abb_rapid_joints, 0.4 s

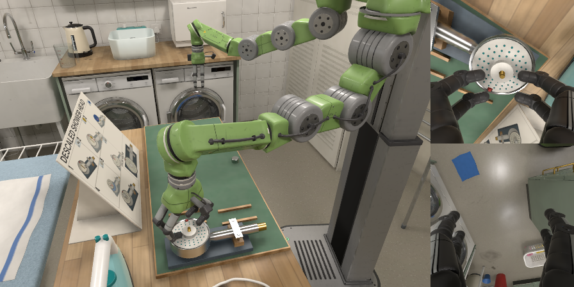R joints 36 67 -12 51 131 134 4, 580 -562 86, 0 0 -100, 0 100 0, 126, tips 18 -74 147, 18 74 147, -18 74 147, -18 -74 147. L joints 28 34 50 19 140 126 -31, 600 450 80, 5 -5 -100, 76 65 0, 44, tips 18 28 132, 18 -32 132, -18 -27 131, -18 27 131. Torso joints 741. Base. Camera 524 994 653, -1 -85 -53, -100 3 -2
T_ROB_R: MoveAbsJ [36.3,66.9,-12.4,51.0,130.7,133.7,4.3], vmax, fine, tool0;
T_ROB_R: g_MoveTo 126.1;
T_ROB_R: Set_thumb [18.4,-73.8,146.7];
T_ROB_R: Set_index [18.4,73.6,146.7];
T_ROB_R: Set_middle [-18.4,73.6,146.7];
T_ROB_R: Set_ring [-18.4,-73.7,146.7];
T_ROB_L: MoveAbsJ [27.9,33.5,50.0,18.6,139.8,125.8,-31.1], vmax, fine, tool0;
T_ROB_L: g_MoveTo 44.0;
T_ROB_L: Set_thumb [18.4,28.4,131.6];
T_ROB_L: Set_index [18.4,-31.5,131.6];
T_ROB_L: Set_middle [-18.4,-27.0,130.8];
T_ROB_L: Set_ring [-18.4,27.1,130.8];
Set_torso [741.0];
Set_base [0.0,0.0,0.0];

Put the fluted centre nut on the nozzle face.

T_ROB_L: MoveAbsJ [26.0,27.3,58.6,20.2,135.4,132.5,-27.5], vmax, fine, tool0;
T_ROB_L: g_MoveTo 36.0;
T_ROB_L: Set_thumb [18.4,23.8,129.7];
T_ROB_L: Set_index [18.4,-26.2,129.8];
T_ROB_L: Set_middle [-18.4,-23.2,129.8];
T_ROB_L: Set_ring [-18.4,23.3,129.8];
Set_base [0.2,0.0,0.0];
